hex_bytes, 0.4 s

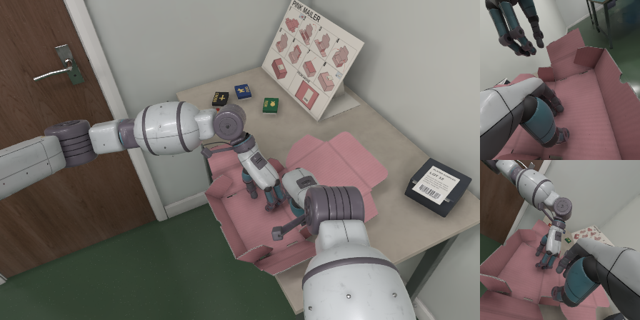R 86 704 501, 6 98 19, -22 -17 96, 32, tips 21 32 153, 30 84 154, 6 84 155. L 2 841 638, 1 100 1, -75 0 67, 39, tips 22 -29 153, 30 -88 155, 6 -88 155. Base. Camera 864, -5 72 69, 100 7 0

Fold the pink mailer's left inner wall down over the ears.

6B37B7A018DC8A65F0BB0800800800800800800800800800800800800800800800B237F880F8087ED8097FF800800800800800800
